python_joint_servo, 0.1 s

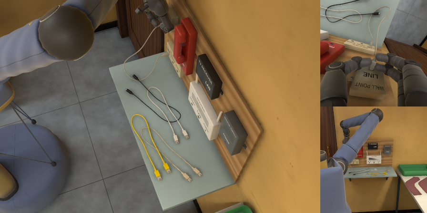R joints -13 130 16 111 -66 27 58, 664 -546 243, 17 -5 -98, 28 96 0, 6, tips 0 -15 159, 15 13 159, -15 13 161. Torso joints 567. Base. Camera -101 -1177 1238, 41 34 -85, 64 -77 0
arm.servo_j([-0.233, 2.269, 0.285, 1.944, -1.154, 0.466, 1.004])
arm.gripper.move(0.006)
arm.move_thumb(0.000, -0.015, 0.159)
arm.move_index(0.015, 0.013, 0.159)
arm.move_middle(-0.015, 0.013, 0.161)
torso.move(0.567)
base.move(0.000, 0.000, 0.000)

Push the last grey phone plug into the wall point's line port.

arm.servo_j([-0.232, 2.268, 0.285, 1.946, -1.153, 0.465, 1.005])
arm.gripper.move(0.000)
arm.move_thumb(0.000, -0.014, 0.157)
arm.move_index(0.015, 0.014, 0.159)
arm.move_middle(-0.015, 0.012, 0.159)
